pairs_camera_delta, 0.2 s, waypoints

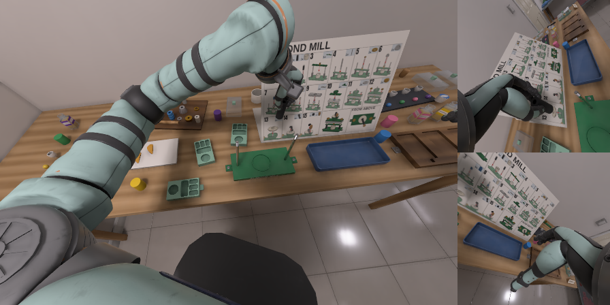R 403 -27 260, 6 55 83, 29 -81 51, 81, tips 13 -10 103, 18 89 104, 3 90 105. L 136 -121 382, 9 51 85, -74 61 -29, 12, tips 13 -27 104, 20 -51 105, 5 -52 105. Base. Head 17 46. Camera 468, -6 -54 -84

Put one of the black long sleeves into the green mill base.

R: position x=+0 y=+0 z=+0 thumb thumb_x=+0 thumb_y=+0 thumb_z=+0 | L: position x=+31 y=+21 z=-25 rotation rx=+0.2 ry=+2.3 rz=+2.7 grip=-12 thumb thumb_x=+1 thumb_y=-8 thumb_z=-2 index index_x=-1 index_y=+6 index_z=-2 middle middle_x=+0 middle_y=+3 middle_z=-1 | base forward=+0 left=+0 turn_left=+0.0 | head pan=-0.1 tilt=-0.3
